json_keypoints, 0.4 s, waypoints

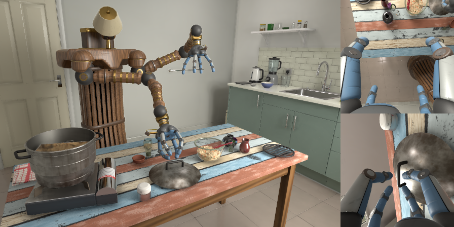R 896 -198 105, 70 -37 -61, -5 83 -56, 43, tips 0 -32 179, 32 0 178, 0 31 179, -32 0 179. L 639 348 483, 15 -6 -99, 39 -91 12, 195, tips 0 110 179, 110 0 179, 0 -110 179, -110 0 179. Camera 1621 -1005 641, -65 71 -28, 73 68 1
{"right": {"points": [811.9, -153.7, 178.3, 898.0, -224.1, 123.2, 894.8, -171.7, 87.7], "thumb": [0.0, -31.6, 178.7], "index": [31.6, 0.0, 178.4], "middle": [0.1, 31.4, 178.7], "ring": [-31.8, 0.2, 178.9]}, "left": {"points": [621.4, 355.3, 601.4, 681.5, 249.7, 495.5, 596.8, 446.2, 470.5], "thumb": [0.0, 109.8, 178.8], "index": [109.8, 0.0, 178.8], "middle": [0.0, -109.8, 178.8], "ring": [-109.9, 0.0, 178.8]}}

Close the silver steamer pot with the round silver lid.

{"right": {"points": [833.7, -165.6, 153.8, 919.8, -235.9, 98.7, 916.8, -183.3, 63.4], "thumb": [0.0, -32.2, 178.6], "index": [30.9, 0.0, 178.8], "middle": [-0.3, 31.6, 178.4], "ring": [-31.6, 0.7, 178.9]}, "left": {"points": [621.1, 355.4, 601.6, 681.2, 249.8, 495.6, 596.5, 446.3, 470.7]}}
